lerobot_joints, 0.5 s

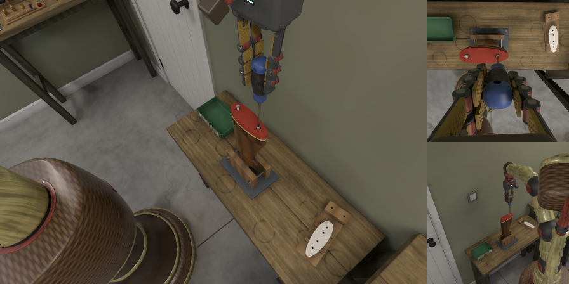R joints 35 15 19 75 0 71 -22, 543 -359 496, 1 -1 -100, -23 -97 1, 30. Torso joints 263. Base. Camera 267 -522 813, 32 40 -86, 62 -78 -13
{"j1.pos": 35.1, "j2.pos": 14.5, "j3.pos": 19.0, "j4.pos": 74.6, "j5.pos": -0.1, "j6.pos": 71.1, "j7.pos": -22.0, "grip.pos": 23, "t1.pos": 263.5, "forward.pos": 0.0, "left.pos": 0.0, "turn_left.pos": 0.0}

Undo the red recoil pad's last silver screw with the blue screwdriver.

{"j1.pos": 35.0, "j2.pos": 14.3, "j3.pos": 19.3, "j4.pos": 75.1, "j5.pos": 0.0, "j6.pos": 70.5, "j7.pos": -88.1, "grip.pos": 0, "t1.pos": 263.3, "forward.pos": 0.0, "left.pos": -0.1, "turn_left.pos": 0.0}
